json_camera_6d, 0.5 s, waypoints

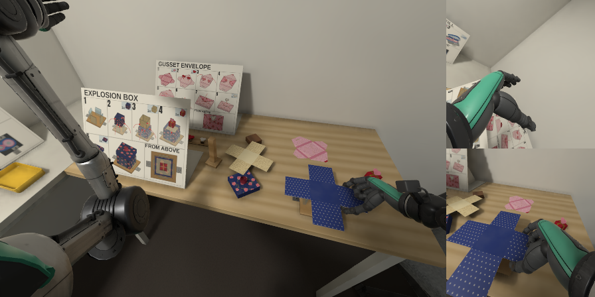R 360 147 533, -49 51 71, 31 -66 69, 42, tips 15 8 124, 15 86 125, 6 43 73, -9 40 65, -22 40 58. L -278 -303 340, 41 -63 66, 91 25 -33, 96, tips 15 12 123, 21 -106 124, 4 -106 125, -13 -107 122, -28 -104 102. Base. Camera 526, -3 -74 -67
{"right": {"position": [0.360, 0.147, 0.533], "rotation": [-0.816, -0.554, -0.165, 0.308, -0.659, 0.686], "gripper": 0.042, "thumb": [0.015, 0.008, 0.124], "index": [0.015, 0.086, 0.125], "middle": [0.006, 0.043, 0.073], "ring": [-0.009, 0.040, 0.065], "little": [-0.022, 0.040, 0.058]}, "left": {"position": [-0.278, -0.303, 0.340], "rotation": [-0.045, -0.733, -0.679, 0.912, 0.247, -0.327], "gripper": 0.096, "thumb": [0.015, 0.012, 0.123], "index": [0.021, -0.106, 0.124], "middle": [0.004, -0.106, 0.125], "ring": [-0.013, -0.107, 0.122], "little": [-0.028, -0.104, 0.102]}, "base": [0.000, 0.000, 0.000]}

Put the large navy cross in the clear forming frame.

{"right": {"position": [0.361, 0.147, 0.533], "rotation": [-0.816, -0.553, -0.165, 0.308, -0.659, 0.686], "gripper": 0.048, "thumb": [0.015, 0.004, 0.124], "index": [0.015, 0.089, 0.125], "middle": [0.006, 0.043, 0.073], "ring": [-0.009, 0.040, 0.065], "little": [-0.021, 0.040, 0.058]}, "left": {"position": [-0.278, -0.303, 0.340], "rotation": [-0.045, -0.733, -0.678, 0.912, 0.247, -0.327], "gripper": 0.096, "thumb": [0.015, 0.012, 0.123], "index": [0.021, -0.106, 0.124], "middle": [0.004, -0.106, 0.125], "ring": [-0.013, -0.107, 0.122], "little": [-0.028, -0.104, 0.102]}, "base": [0.000, 0.000, 0.000]}
